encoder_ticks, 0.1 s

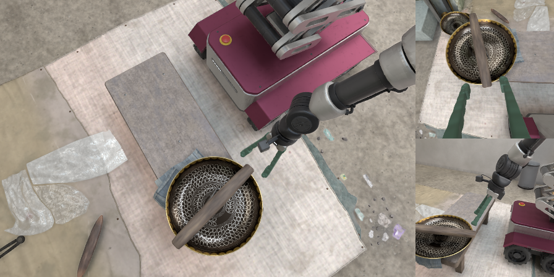R joints -72 90 -35 92 136 18 109, 460 368 159, 42 8 -91, 19 -98 0, 72. Torso joints 20. Camera 661 407 1023, -14 -21 -97, -83 56 0
1225,3069,1652,3093,3597,2255,3284,72,20

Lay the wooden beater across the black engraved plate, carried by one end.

done
